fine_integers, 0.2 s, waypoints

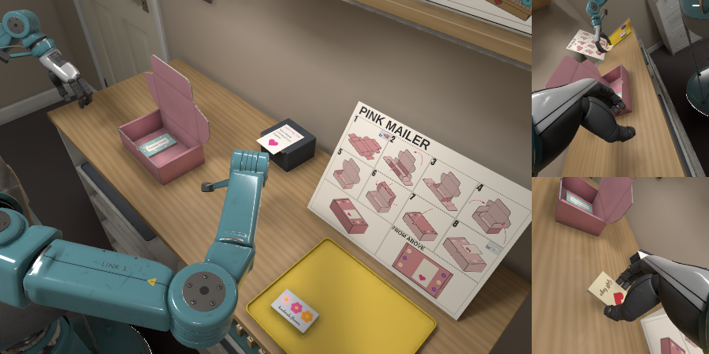R 547 -238 910, 0 -1 -100, 70 72 0, 45, tips 15 16 124, 21 76 126, 4 76 125. L 399 320 974, 0 0 -100, -38 93 0, 39, tips 15 -20 125, 21 -74 125, 4 -74 125. Base. Camera 134 -737 1630, 48 51 -71, 73 -69 0
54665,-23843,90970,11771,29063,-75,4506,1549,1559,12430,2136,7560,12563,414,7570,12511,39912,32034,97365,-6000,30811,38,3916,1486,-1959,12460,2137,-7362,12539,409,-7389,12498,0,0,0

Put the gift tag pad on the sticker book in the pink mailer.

53632,-17354,91570,9347,30012,-17,3072,1620,2971,12154,2107,6611,12427,418,7020,12396,39903,32036,97338,-5925,30843,-19,3936,1555,-1999,12382,2198,-7491,12506,390,-7421,12504,-31,22,1
